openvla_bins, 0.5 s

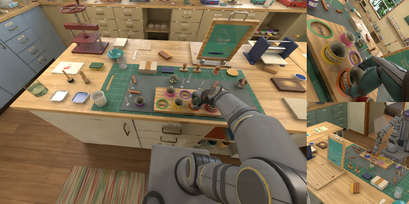R 232 5 618, 12 56 82, -16 -80 58, 52, tips 13 6 104, 17 71 105, 3 71 105. Base. Head 6 54. Camera 572, 0 -58 -81

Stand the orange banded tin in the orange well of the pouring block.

128 131 133 126 114 138 119 128 128 128 128 128 128 128 128 128 128 128 128 128 128
